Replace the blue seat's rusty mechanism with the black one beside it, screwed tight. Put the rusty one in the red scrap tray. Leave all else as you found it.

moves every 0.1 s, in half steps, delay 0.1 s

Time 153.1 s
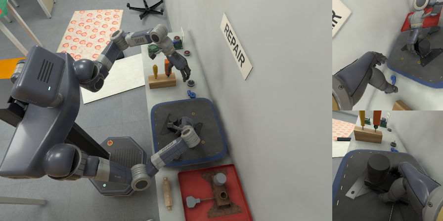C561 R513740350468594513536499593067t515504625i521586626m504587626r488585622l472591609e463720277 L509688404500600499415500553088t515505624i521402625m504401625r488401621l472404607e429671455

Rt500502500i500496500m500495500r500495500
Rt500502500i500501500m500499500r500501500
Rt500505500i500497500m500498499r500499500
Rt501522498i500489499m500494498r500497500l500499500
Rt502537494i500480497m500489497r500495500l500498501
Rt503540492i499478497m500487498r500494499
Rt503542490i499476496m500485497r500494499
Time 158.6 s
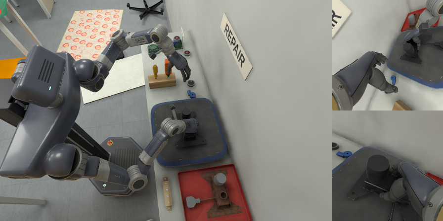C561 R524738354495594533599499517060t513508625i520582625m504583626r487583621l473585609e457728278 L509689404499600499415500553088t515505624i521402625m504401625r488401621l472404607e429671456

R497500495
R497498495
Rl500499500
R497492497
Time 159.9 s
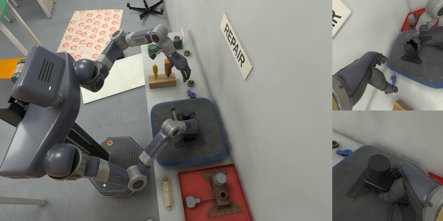C561 R524739354494594533598500518060t514508625i520583625m504583626r487583622l473584609e456728278 L509689404499600499415500553088t515505624i521402625m504401625r488401621l472404607e429671456

Rt505542490l500499500
hold
hold
R498490499500502500500
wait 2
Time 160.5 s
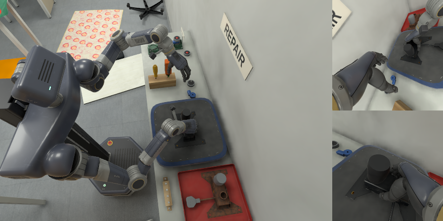C561 R524739354494594533598500517060t515508625i520583625m504583626r487582622l473583609e456728278 L509688404500600499415500553088t515505624i521402625m504401625r488401621l472404607e429671456

hold
hold
hold
R497490495
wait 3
R497490495500498500500
hold
hold
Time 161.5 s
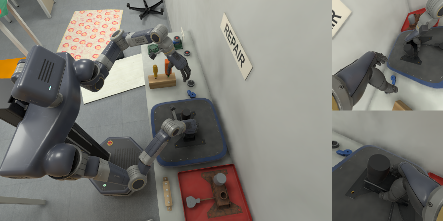C561 R524739354494594533598500518060t515508625i520583625m504582626r487582622l473583609e456728278 L509689404499600499415500553088t515505624i521402625m504401625r488401621l472404607e429671456

hold
hold
R499490496t502542490l500499500
R499490496500498500500
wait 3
R497498497t501522498i500488499m500493499r500497500
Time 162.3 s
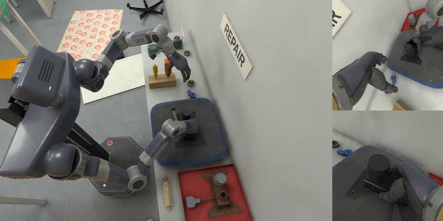C561 R525739354494594533598500519060t515508625i520583625m504582626r487582622l473582609e456728278 L509689404499600499415500553088t515505624i521402625m504401625r488401621l472404607e429671456

Rt501500500i500499500m500499500r500499500
Rt500499500i500502500m500502500r500502500l500502500
Rt500498500i500503500m500503500r500503500l500503500
Rt500497500i500504500m500504500r500504500
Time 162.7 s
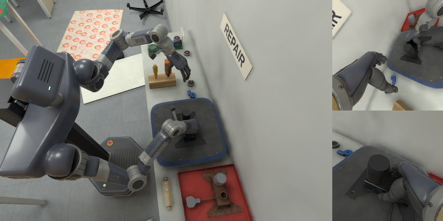C561 R525739354494594533598499519065t515505625i520585625m504584626r487584622l473584609e456728278 L509688404500600499415500553088t515505624i521402625m504401625r488401621l472404607e429671456

Rt500493499i500507500m500507500r500508500l500506499
Rt500488499i500514500m500514500r500514500l500511497
Rt500491500i500510500m500511500
Rt500496500m500507499
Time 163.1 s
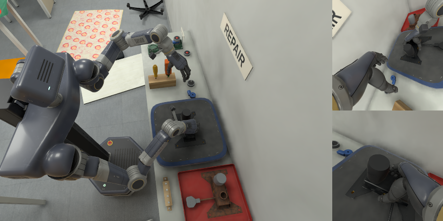C561 R524739353494594533598500519088t515494624i520598626m504597626r487597622l473595607e456728278 L509689404500600499415500553088t515505624i521402625m504401625r488401621l472404607e429671455

Rl499504498
R497490495
R499474489
R501458484l500500501
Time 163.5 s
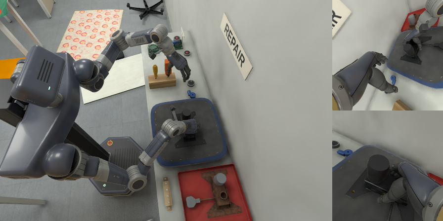C561 R524737353494594533598500519088t515495624i520598626m504598625r487599622l472598605e457727277 L509688404500600499415500553088t515505624i521402625m504401625r488401621l472404607e429671455

R502450482
R502446482l500500501e522474490
R502446480l500501500
R501450477
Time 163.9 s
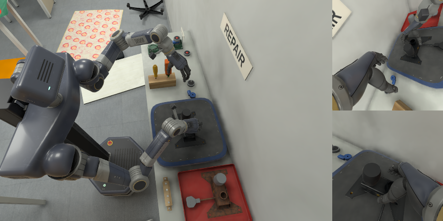C561 R525726349494594533598499519088t515495624i520598626m504598625r487599622l472598606e461722276 L509688404500600499415500553088t515505624i521402625m504401625r488401621l472404607e429671455

R503452476498500499500
R510450463494498498500
R518444445492498498500
R523446428490498499500
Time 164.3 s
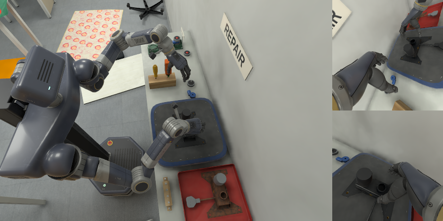C561 R528715340495595529598499520088t515495624i520598626m504598625r487599622l472599605e465716273 L509688404500600499415500553088t515505624i521402625m504401625r488401621l472404607e429671455

R528456417488498498500
R532464414488498498500
R530468411488498498500e510466461
R533470410487498496500e507466458
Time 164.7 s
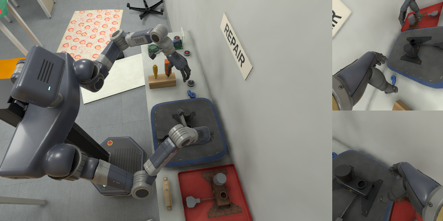C561 R535706321496598520598500521088t515495624i520598626m504598625r487599622l472599605e468709266 L509688404500600499415500553088t515505624i521402625m504401625r488401621l472404607e429671455

R533472410487498496500
R532472412488498498500
R532472412488498498500
R530466413489498496500
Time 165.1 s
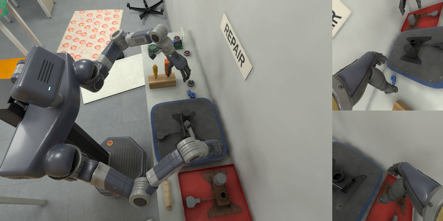C561 R543700301497599511597500523088t515495624i520598626m504598625r487599622l472599605e470701258 L509688404500600499415500553088t515505624i521402625m504401625r488401621l472404607e429671455

R525458414490498497500
R522450417490498497500
R519444420492500498500
R516440423494500498500
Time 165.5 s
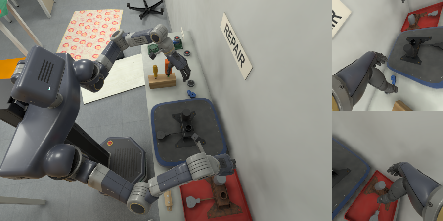C561 R549690282499600504597500524088t515495624i520598626m504598625r487599622l472599605e471690253 L509688404500600499415500553088t515505624i521402625m504401625r488401621l472404607e429671455

R512438422494500498500e502434480
R510436428e499432483
R509438432497500497500e499432489 Le503498499
R507448446
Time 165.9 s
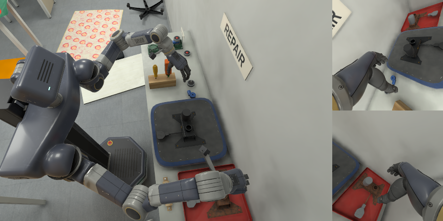C561 R552676266500600501597500525088t515495624i520598626m504598625r487599622l472599605e470676249 L509688403500600499415500553088t515505624i521402625m504401625r488401621l472404607e429671456

R503462463
R500476479500500500500
R499490491
hold
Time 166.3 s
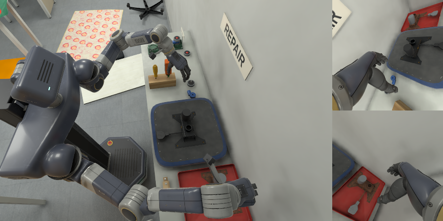C561 R553671261500600501597500525088t515495624i520598626m504598625r487599622l472599605e470669249 L509688404500600499415500553088t515505624i521402625m504401625r488401621l472404607e429671456

hold
hold
hold
R498500499
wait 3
R496500501 Lm500501500
Lt500502500i498498500m500512500r500508500l500499499
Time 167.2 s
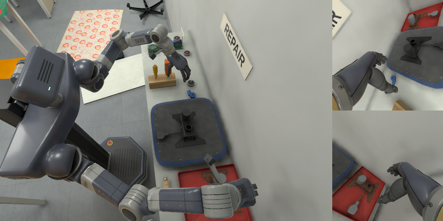C561 R553671261500600500597500525088t515495624i520598626m504598625r487599622l472599605e470670249 L509688403500600499415500553088t515505624i521402625m504401625r488401621l472404607e429671456

Lt500505499i496495499m501540485r500535493l502517504
Lt500506499i495494499m502552461r501554471l505547493
Lt500506499i496495499m502540453r502549454l506555466
Lm501517468r502525453l503538449
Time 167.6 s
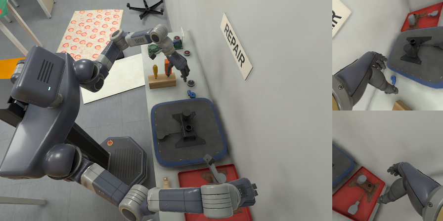C561 R553671261500600501597500525088t515495624i520598626m504598625r487599622l472599605e470670249 L509688403500600499415500553073t515510624i517396624m505449600r489446605l476438610e429671456

Ll501510459
Lm500501494r501501492l500497484
Lr500500498l501500498
Lr500500498l500500498
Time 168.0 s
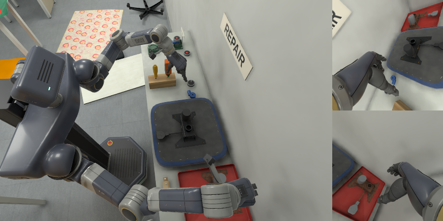C561 R553671261500600501597500525088t515495624i520598626m504598625r487599622l472599605e470670249 L509688403500600499415500553071t515512623i515396624m506457576r490461569l479461562e429671456

Lr500500498l500500498
Lr500500498
hold
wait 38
L497492491t500489501i500507501
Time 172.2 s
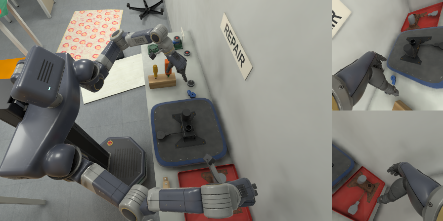C561 R553671261500600501597500525088t515495624i520598626m504598625r487599622l472599605e470670249 L509688403500600499415500553071t515513623i515396624m506457574r490460566l479461560e429671456

L495486477t500484501i500512501
L492494451501502498500t500485499i500512501
L489510427501504498500t500488493i500507499e525492487
L489524410498504499500t501488486i500508490e530496484
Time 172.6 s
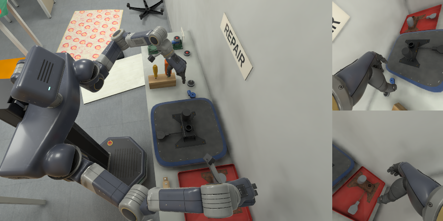C561 R553671261500600500597500525088t515495624i520598626m504598625r487599622l472599605e470670249 L508688393500600500416500554047t515495622i515409626m506457574r490460566l479461560e432669454

L488532404498504499500t501489485i500510485e538504480
L487536403499504497500t501489488i501511483e544504474
L487540403t501488494i501510489e544502472
L487540403500504500500t501492498i502510496e551500464
